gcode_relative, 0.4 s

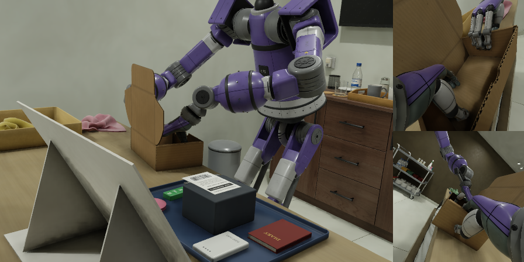R 479 -58 36, 7 52 -85, 11 85 52, 11, tips 15 43 122, 21 70 124, 4 70 124, -12 72 121. L 521 107 17, 1 0 -100, -77 64 -1, 64, tips 14 -7 124, 21 -84 125, 4 -86 125, -12 -87 122. Base. Camera 1156 1148 417, -56 -79 -25, -82 57 4

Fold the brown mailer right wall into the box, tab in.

T1 G91 G1 X1.7 Y4.0 Z-4.6 A-12.9 B1.8 C0.0 S15.5
T1 M100 (thumb) -3.5 -26.6 13.8
T1 M100 (index) 0.3 13.4 3.2
T1 M100 (middle) -0.1 5.6 1.6
T1 M100 (ring) -0.2 4.1 1.0
T2 G91 G1 X0.0 Y0.0 Z0.0 A0.0 B0.0 C0.0 S64.5
